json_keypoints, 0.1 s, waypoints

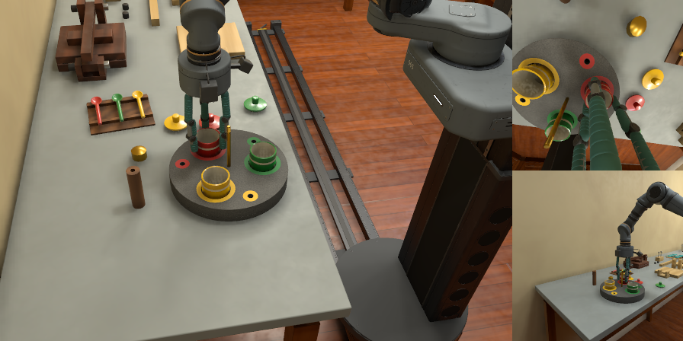R 596 -10 943, 0 0 -100, 87 -50 0, 54. Base. Camera 677 845 1647, -16 -72 -68, -98 19 3
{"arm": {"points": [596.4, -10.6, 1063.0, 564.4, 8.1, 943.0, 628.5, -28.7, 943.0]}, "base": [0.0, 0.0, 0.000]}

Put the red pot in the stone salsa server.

{"arm": {"points": [597.1, -10.7, 1063.8, 557.4, 12.2, 944.1, 635.2, -33.4, 943.5]}}
